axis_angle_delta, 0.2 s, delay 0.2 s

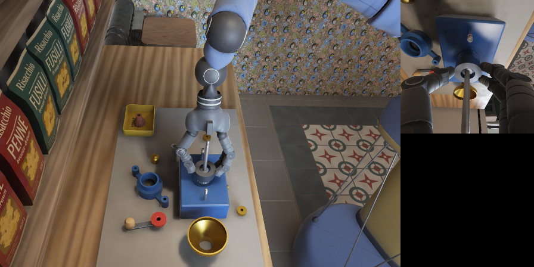R 792 -159 131, 10 31 -95, -95 31 0, 49, tips 0 -36 176, 15 35 178, -15 35 178. Camera 1049 344 843, -29 -63 -72, -93 36 7

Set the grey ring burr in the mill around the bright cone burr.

position: 0.0 0.0 -0.8; rotation: 0.26 -0.96 -0.14 0.2; gripper: 3.4; thumb: 0.0 1.9 -0.6; index: 0.0 -1.5 -0.4; middle: 0.0 -1.5 -0.4
